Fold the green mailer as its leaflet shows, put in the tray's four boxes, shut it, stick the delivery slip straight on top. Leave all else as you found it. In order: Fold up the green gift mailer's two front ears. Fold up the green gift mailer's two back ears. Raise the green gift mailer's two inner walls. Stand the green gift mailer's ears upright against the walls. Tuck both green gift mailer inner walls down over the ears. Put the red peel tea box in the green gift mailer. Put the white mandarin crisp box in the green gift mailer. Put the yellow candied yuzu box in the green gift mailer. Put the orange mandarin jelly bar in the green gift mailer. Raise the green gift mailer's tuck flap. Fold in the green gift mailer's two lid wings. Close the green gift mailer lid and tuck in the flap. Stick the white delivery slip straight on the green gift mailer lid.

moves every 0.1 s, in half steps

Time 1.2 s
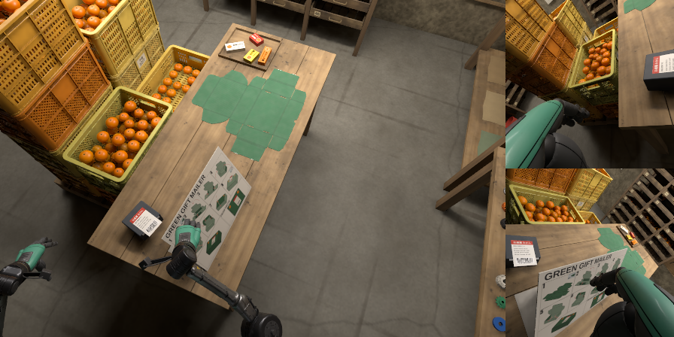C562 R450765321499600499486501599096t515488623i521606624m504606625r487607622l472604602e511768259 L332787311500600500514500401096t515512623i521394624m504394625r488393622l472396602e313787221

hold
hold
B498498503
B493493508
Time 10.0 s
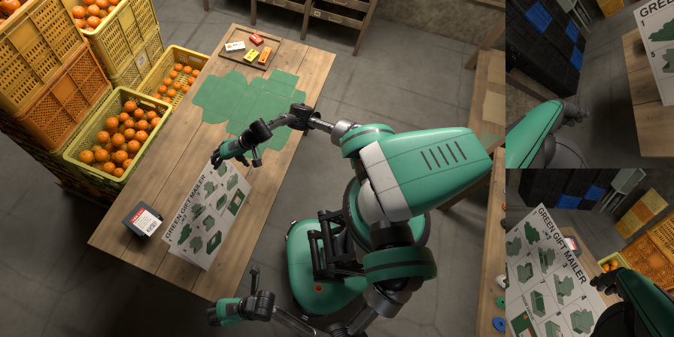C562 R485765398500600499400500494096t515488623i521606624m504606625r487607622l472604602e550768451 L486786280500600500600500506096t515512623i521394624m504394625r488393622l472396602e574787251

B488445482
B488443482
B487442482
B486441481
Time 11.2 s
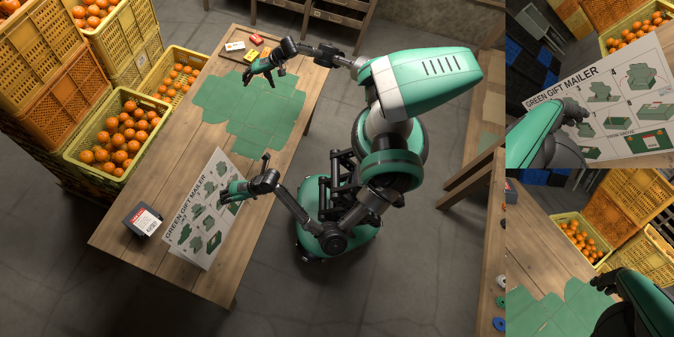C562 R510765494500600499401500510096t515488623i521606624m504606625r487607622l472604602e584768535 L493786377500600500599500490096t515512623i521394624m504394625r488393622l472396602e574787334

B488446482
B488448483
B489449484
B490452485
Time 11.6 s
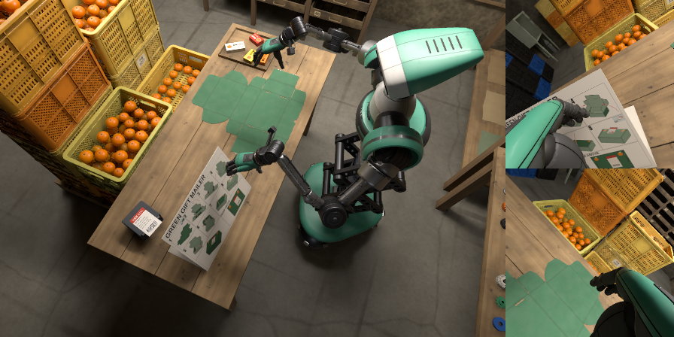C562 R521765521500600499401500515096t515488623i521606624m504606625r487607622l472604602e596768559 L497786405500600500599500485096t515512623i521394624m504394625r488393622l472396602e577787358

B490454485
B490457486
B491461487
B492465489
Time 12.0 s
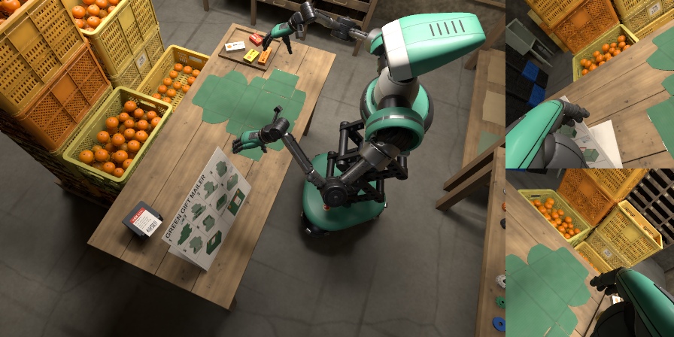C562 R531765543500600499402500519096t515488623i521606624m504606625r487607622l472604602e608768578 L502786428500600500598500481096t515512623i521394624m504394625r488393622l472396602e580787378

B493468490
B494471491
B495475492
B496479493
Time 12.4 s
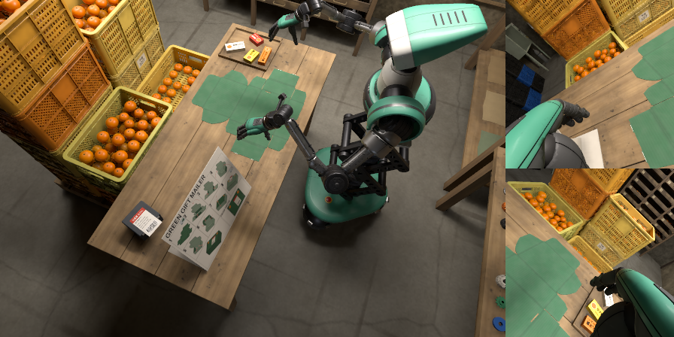C562 R537765557500600499402500522096t515488623i521606624m504606625r487607622l472604602e616768591 L506786443500600500598500478096t515512623i521394624m504394625r488393622l472396602e583787392

B497483494
B497487496
B498491498
B499495499
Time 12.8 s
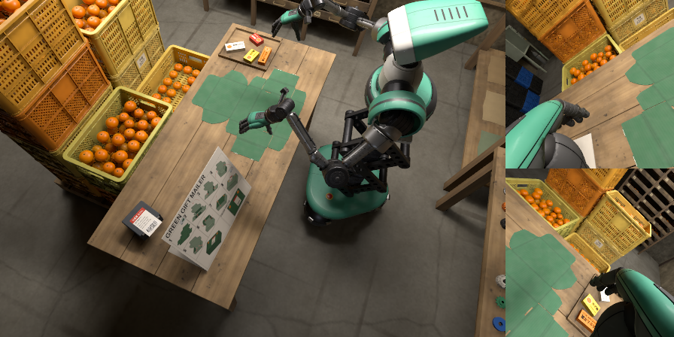C562 R540765563500600499403500523096t515488623i521606624m504606625r487607622l472604602e620768597 L508786449500600500597500477096t515512623i521394624m504394625r488393622l472396602e584787398

hold
hold
hold
hold
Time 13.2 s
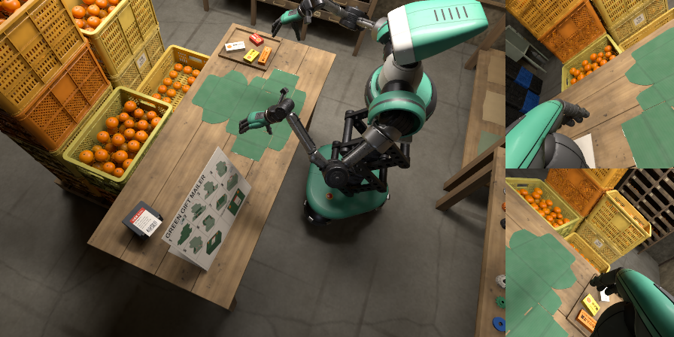C562 R540765563500600499403500523096t515488623i521606624m504606625r487607622l472604602e620768597 L507786448500600500597500477096t515512623i521394624m504394625r488393622l472396602e584787399

hold
hold
L502502501500502500500
L504510502499508497500
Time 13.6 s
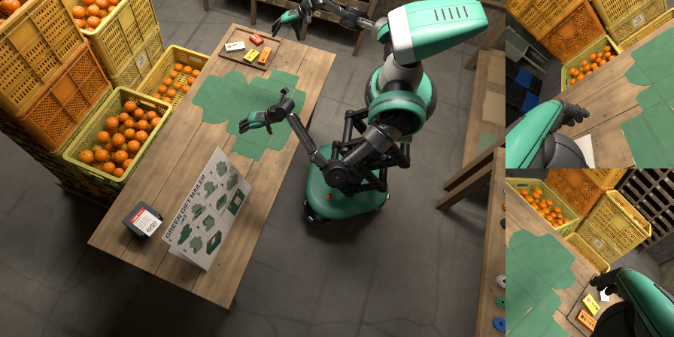C562 R540765563500600499403500523096t515488623i521606624m504606625r487607622l472604602e620768597 L508787449500600500597500476096t515512623i521394624m504394625r488393622l472396602e584788399

L508522506496520494500
L514536513496532489500
L520550518497546488500
L527560519501556487500
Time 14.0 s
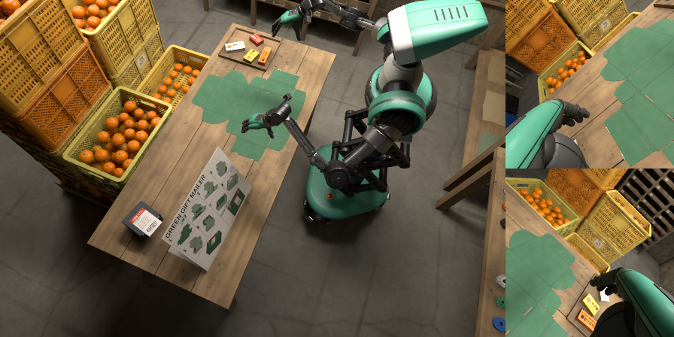C562 R540765563500600499403500523096t515488623i521606624m504606625r487607622l472604602e620768597 L512795452507600496587491451096t515512623i521394624m504394625r488393622l472396602e586788398

L533568519506564487500
L538568522509568489500e520508485
L540566523516570494500e522506481
L541564521522570499500e523508482
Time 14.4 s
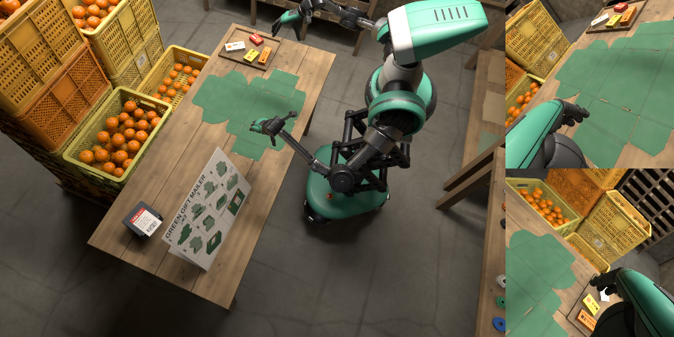C562 R540765563500600499403500523096t515488623i521606624m504606625r487607622l472604602e620768597 L520810456512599499551493415096t515512623i521394624m504394625r488393622l472396602e590790395

L539558520530566502500e524510485
L534550517534556507500e524508485
L527540514536546512500e524506485
L522534510537538515500e524506487
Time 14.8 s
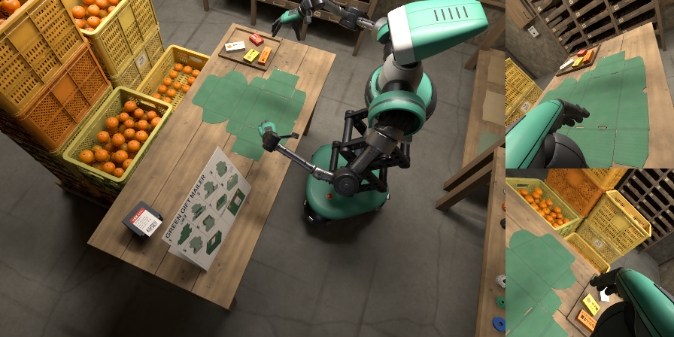C562 R540765563500600499403500523096t515488623i521606624m504606625r487607622l472604602e620768597 L526820461509598519514518403096t515512623i521394624m504394625r488393622l472396602e595792392

L516528507535530516500e520504489
L511522505530520516500e518504490
L507514503525512513500e515502491
L504510500519508511500e510502493
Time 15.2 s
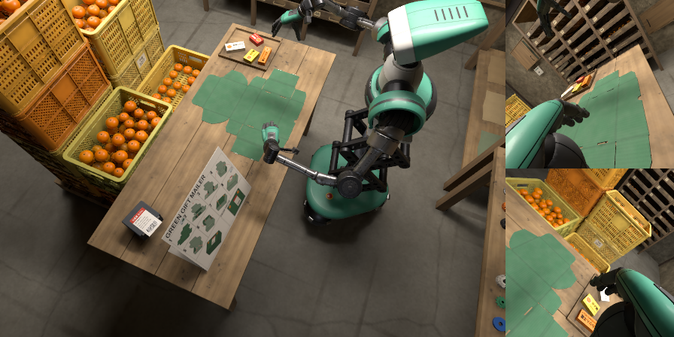C562 R540765563500600499403500523096t515488623i521606624m504606625r487607622l472604602e620768597 L528823463503592539498539408096t515512623i521394624m504394625r488393622l472396602e599793390

L500506500512504508500e504502495
L500504500505502502500
hold
hold
hold
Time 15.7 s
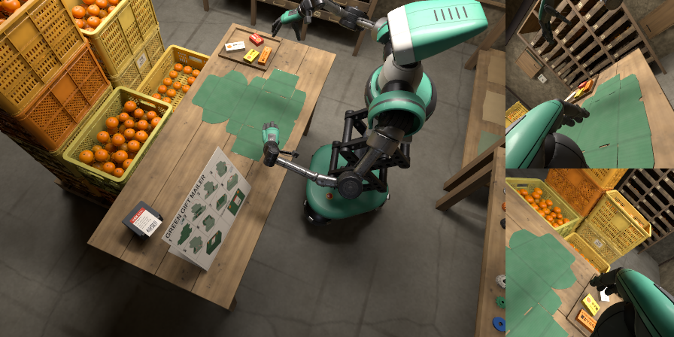C562 R540765563500600499403500523096t515488623i521606624m504606625r487607622l472604602e620768597 L528824463502591542495542410096t515512623i521394624m504394625r488393622l472396602e599793389

hold
R501506498501496498500
R503520497499488497500
R507538494496478494500
R513554491495468491500
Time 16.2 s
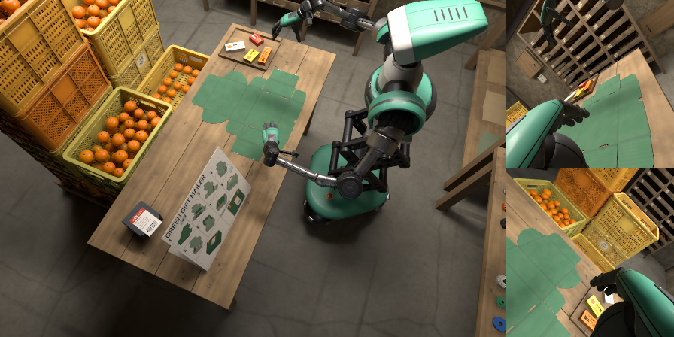C562 R541769562502600499401503514096t515488623i521606624m504606625r487607622l472604602e622770598 L528824463502591542495542410096t515512623i521394624m504394625r488393622l472396602e599793389

R518568489495460491500
R524578485493452492500
R531584481487446494500
R538588480483444499500
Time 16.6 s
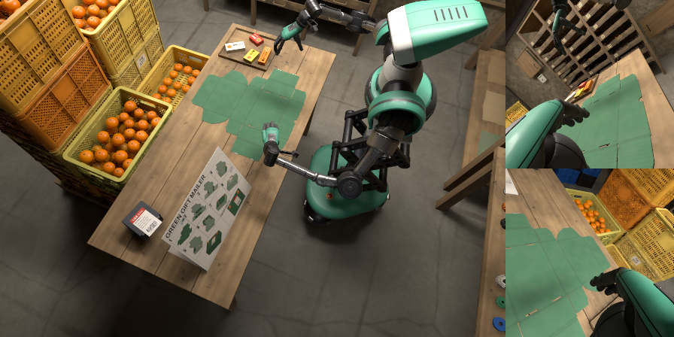C562 R546785559509599495402508480096t515488623i521606624m504606625r487607622l472604602e632776600 L528824463502591542495542410096t515512623i521394624m504394625r488393622l472396602e599793389

R543588478480446504500e573520513
R547582478480448511500e577512513
R547576478477452516500e577506513
R547568479478458521500e576502510
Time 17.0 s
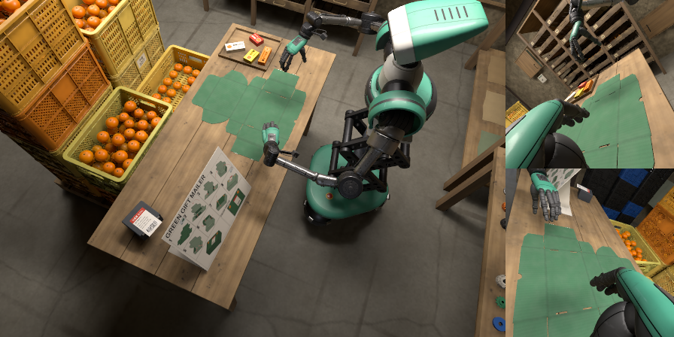C562 R555802554506598483417496444096t515488623i521606624m504606625r487607622l472604602e648779603 L528824463502591542495542410096t515512623i521394624m504394625r488393622l472396602e599793389

R544560485479466523500e572494511
R539552491480476526500e568486509
R534548498483484528500e562482508
R527540503490492526500e553478509
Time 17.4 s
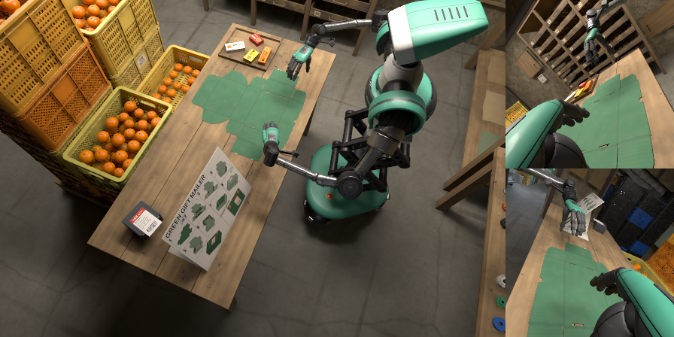C562 R562814551492595469432472432096t515488623i521606624m504606625r487607622l472604602e662776605 L528824463502591542495542410096t515512623i521394624m504394625r488393622l472396602e599793389

R524538506494496524500e542476508
R519534511497500521500e534476507
R514528513499502517500e528476506
R512524512502504514500e520480505
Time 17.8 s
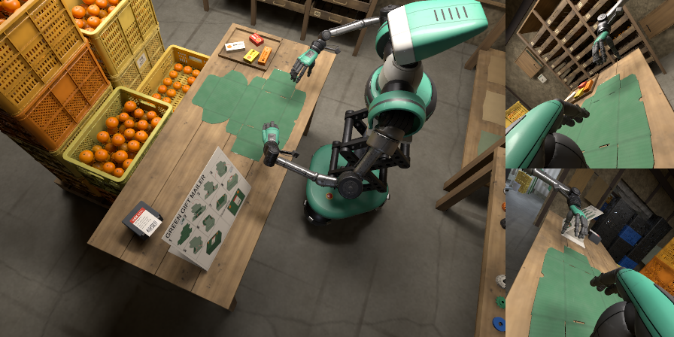C562 R566821553477591467438460433096t515488623i521606624m504606625r487607622l472604602e670771606 L528824463502591542495542410096t515512623i521394624m504394625r488393622l472396602e599793389

R510520511504504511500e516484503
R508514506502502505500e510490502
R503504503501502503500e504492502
Re500498500
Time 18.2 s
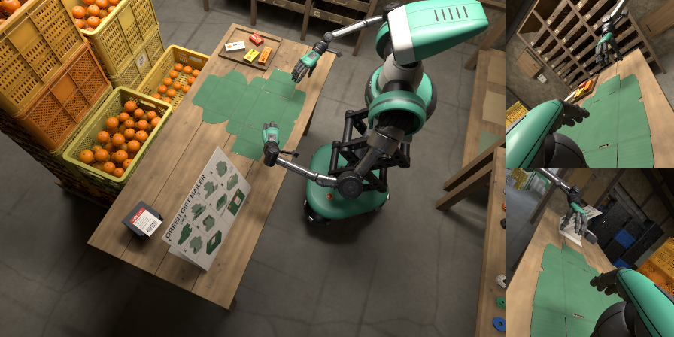C562 R567824555471591469438458434096t515488623i521606624m504606625r487607622l472604602e672769607 L528824463502591542495542410096t515512623i521394624m504394625r488393622l472396602e599793389

R500500500
hold
hold
R500504500r500497500l500498501 L500506500r500503500l500502501
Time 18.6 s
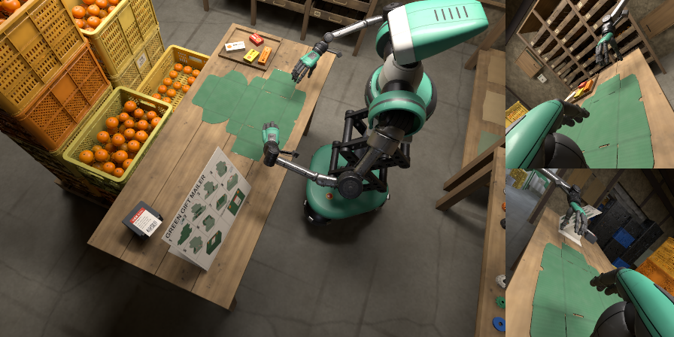C562 R567824555471591469438458434096t515488623i521606624m504606625r487607622l472604602e672769607 L528824463502591542495542410096t515512623i521394624m504394625r488393622l472396602e599793389

R500510500t500508502i500496501m500498500r500494500l500496502 L500512500t500492502i500504501m500502500r500506500l500504502
R500514500t500502501i500498501r500498500l500499500 L502514501t500498501i500502501r500502500l500501500
R500514500t500504501i500494501m500495500r500495500l500497502 L500512500t500496501i500506501m500505500r500505500l500503502
R500514500t500505500i500494500m500495500r500495500l500496502 L501514498t500495500i500506500m500505500r500505500l500504502
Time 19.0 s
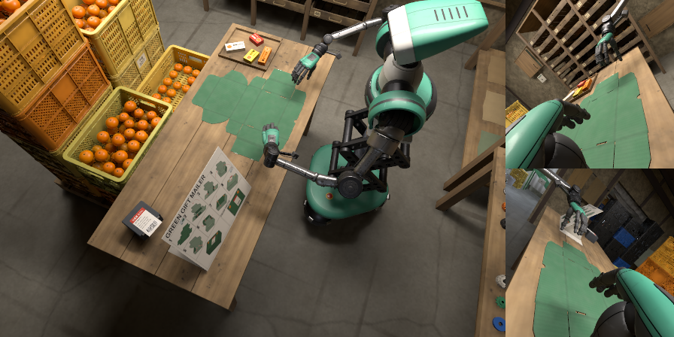C562 R567827555471591469438458434094t515493624i521600626m504603625r488600622l472601604e672771606 L528827463502591542495542410093t515507624i521400626m504398625r488399622l472399604e600794390

R500514500m500493500l500494503 L501514498m500507500l500506503
R502514501t500504500i500496500r500495500l500495502 L500514500t500496500i500504500r500505500l500505502
R502512501t500504500i500495500m500493500r500495500l500495502 L500512500t500496500i500505500m500505500r500505500l500505502
R500512500t500504500i500495500r500495500l501496502 L500512500t500496500i500505500m500505500r500505500l501504502
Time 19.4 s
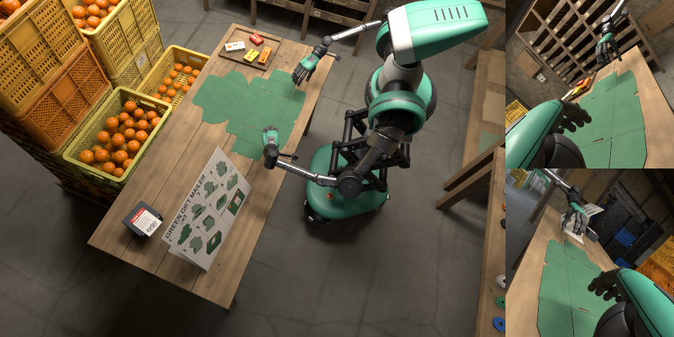C562 R567830555471591469438458434080t515499625i521593625m504595625r488594622l472594607e673773605 L528830463502591542495542410080t515501625i521407625m504404625r488406622l472406607e600795391

R500514500t500504500i500495500m500495500r500495500l501495502 L500514500t500496500i500505500m500507500r500505500l501505502
R500514500t500504500i500495500m500495500r500495500l500495502 L500514500t500496500i500505500r500505500l500505502
R500514500500498500500t500507500i500495500m500495500r500495500l500494501 L500514500t500493500i500505500m500505500r500505500l500506501
R500512500t500504500i500495500m500495500r500495500l500495500 L500514500t500496500i500505500m500505500r500505500l500505500
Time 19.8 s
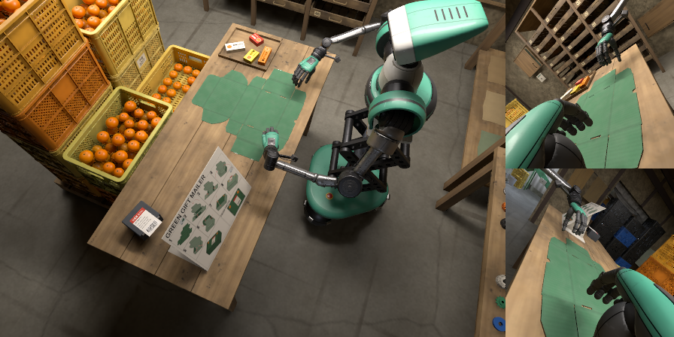C562 R567833555472591469439458433067t515506625i521587625m504589625r488588622l473586610e672776603 L528833463502590542495543410067t515494625i521413625m504411625r488412622l473414610e600795392

R500512500t500506500i500495500m500495500r500495500l500496500 L500514500t500494500i500505500m500507500r500505500l500504500
R500512500i500495500m500495500r500495500l500496500 L501514498i500505500m500505500r500505500l500504500
R501514498t500506500i500495500m500493500r500495500l500495500 L503514499498500499500t500494500i500505500m500505500r500505500l500505500
R500514500i500495500m500495500r500495500 L502514501i500505500m500505500r500505500
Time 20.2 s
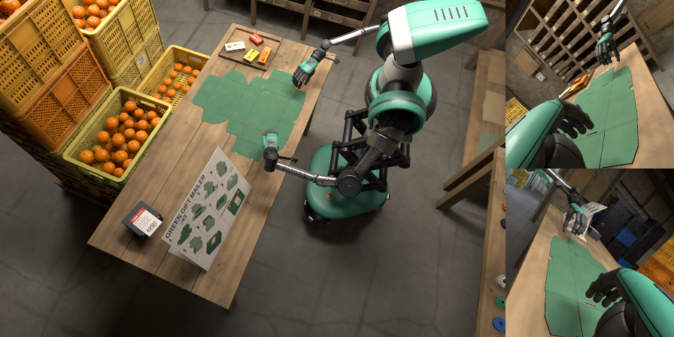C562 R567836555472591469439458433055t515511625i521581625m504581625r488581622l473581609e672778602 L528836463503591542495542409055t515489625i521419625m504418625r488419622l473419609e600796392

R502514501t500506500i500495500m500493500r500495500l500496500 L500512500t500494500i500505500m500505500r500505500l500504500
R502514501t500509500i500495500r500495500l500496500 L500512500t500491500i500505500m500505500r500505500l500504500
R501512498t500504500i500495500m500495500r500495500l500496500e498502499 L500512500t500496500i500505500m500505500r500505500l500504500
R500506500t500504500i500496500m500496500r500496500 L500508500t500496500i500504500m500505500r500504500
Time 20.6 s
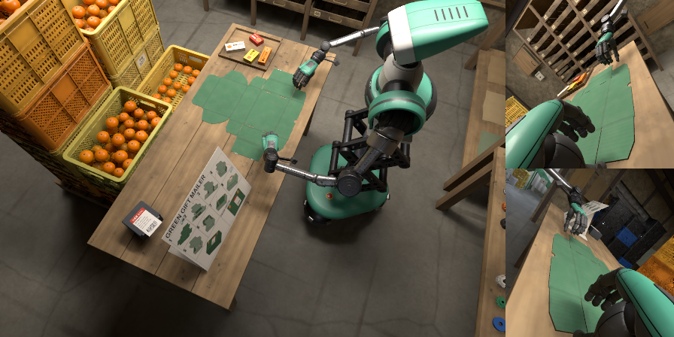C562 R567839555472591469439458433041t515518625i521574625m504575625r488575622l473576609e672780601 L528839463503591542496542409041t515482625i521426625m504425625r488425622l473424609e600797393

R499502502t500505499m500498500 L500502500t500495499i500503500m500502500
Rt501515497i500493499m500496499 Lt501485497i500507499m500503499
Rt500501500i500499500m500499500 Lt500499500i500501500m500501500
R500500500i500501500 L500502500t499503501i500499500
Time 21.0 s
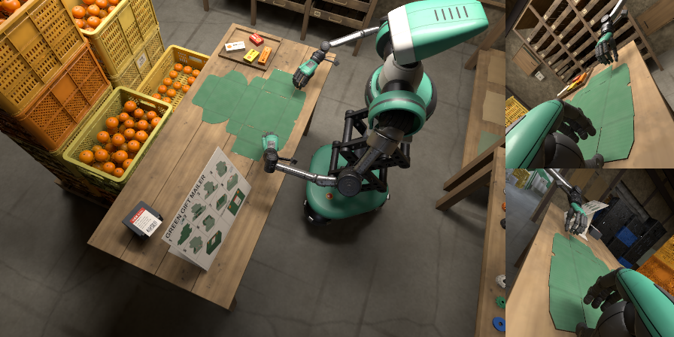C562 R567839555472591469439458433031t516526624i521570625m504572625r488573622l473575609e672780601 L528839463503591542496542409030t516474624i521430625m504428625r488426622l473425609e600797393

R497510503 L500510500
R494520504 L501520503
R493524506 L501526503
R495524506 L501526503
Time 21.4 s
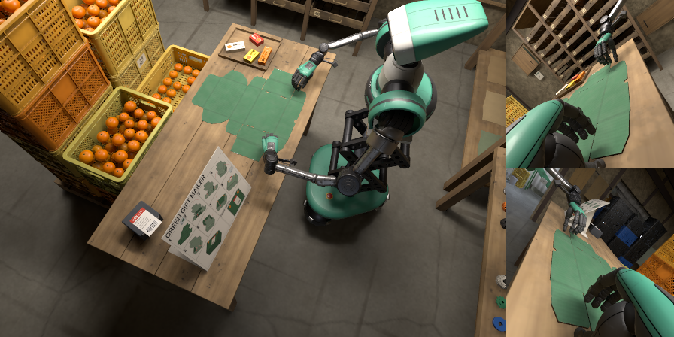C562 R566843556472591469439458433036t515521624i521572625m504572625r488573622l473575609e671783600 L528843463503591542496542409035t515478625i521428625m504427625r488426622l473425609e600798395

R497514503 L499516502
hold
L501508503t500503500
L501508503500500500500
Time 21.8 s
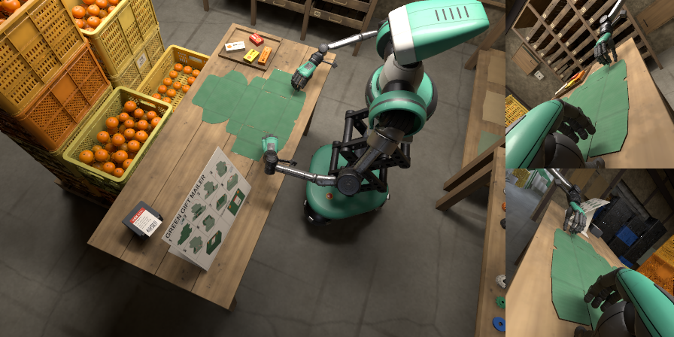C562 R566843556472591469439458433035t516523624i521572625m504572625r488573622l473575609e671784599 L528844463502591542496542409034t515477624i521428625m504428625r488426622l473425609e600798395

Rt499497500
R499504497 Lt500504501
R494504489t499496501 L505506513
R490502478 L509504524t500505501
R487502470t499497501 L515504531
